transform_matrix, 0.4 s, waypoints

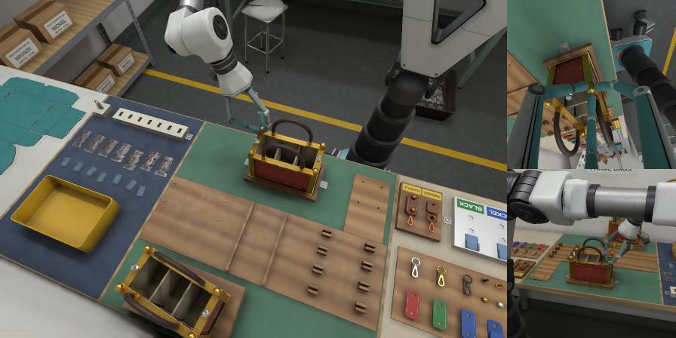R 334 -328 135, -6 40 -91, -75 59 31, 12, tips 0 -12 198, 10 6 199, -11 7 199. Base. Camera 773 -84 740, -44 -28 -86, -49 87 -4
matrix: -0.663 -0.746 -0.059 0.334 -0.700 0.590 0.404 -0.328 -0.267 0.309 -0.913 0.135; gripper: 0.012; thumb: 0.000 -0.012 0.198; index: 0.010 0.006 0.199; middle: -0.011 0.007 0.199
base: 0.000 0.000 0.000

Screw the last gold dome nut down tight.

matrix: -0.970 0.235 -0.064 0.334 0.190 0.894 0.406 -0.328 0.152 0.382 -0.912 0.134; gripper: 0.000; thumb: 0.000 -0.010 0.198; index: 0.005 0.004 0.197; middle: -0.007 0.001 0.197
